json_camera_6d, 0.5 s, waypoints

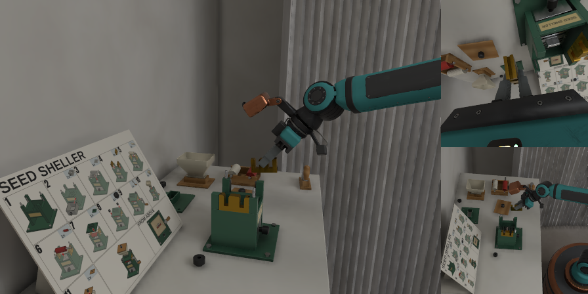R 121 39 908, -63 69 37, -28 24 -93, 16. Camera 446, 1 -97 -25
{"arm": {"position": [0.121, 0.039, 0.908], "rotation": [0.728, 0.684, -0.041, -0.281, 0.243, -0.929], "gripper": 0.016}}

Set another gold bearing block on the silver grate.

{"arm": {"position": [0.059, 0.045, 0.861], "rotation": [0.732, 0.681, -0.017, -0.253, 0.248, -0.935], "gripper": 0.000}}
